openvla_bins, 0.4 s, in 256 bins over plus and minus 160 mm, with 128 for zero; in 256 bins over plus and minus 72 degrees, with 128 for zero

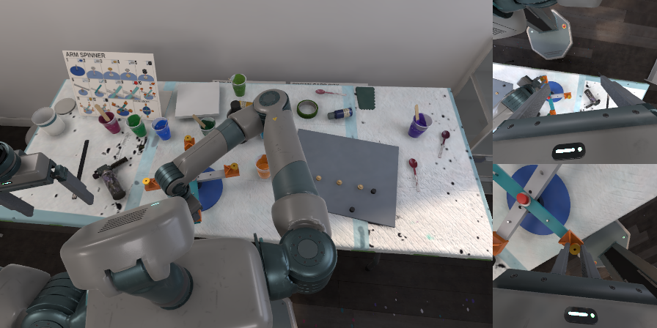R -183 171 1041, 7 51 86, 69 59 -41, 26. L -430 92 696, 7 51 86, -98 19 -3, 128. Base. Camera 1098, -7 -51 -86

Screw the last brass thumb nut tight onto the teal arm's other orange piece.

128 128 128 134 170 199 0 128 128 128 128 128 128 255 128 128 128
